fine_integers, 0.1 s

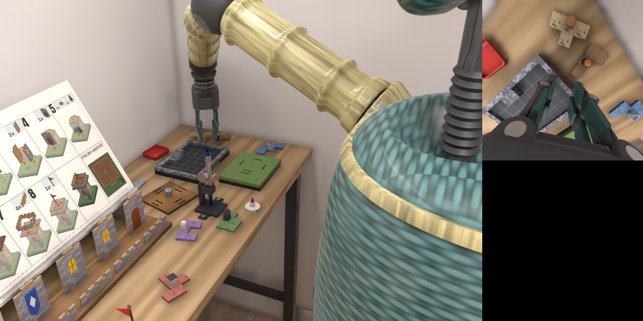R 787 -665 891, -1 0 -100, -84 -55 1, 30. Base. Camera 43 556 1574, 40 -78 -49, -90 -44 -3
78708,-66476,89128,27626,-14913,-131,3021,0,0,0

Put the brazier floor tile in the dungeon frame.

79825,-70599,88972,29479,-10777,-144,3022,1,0,0
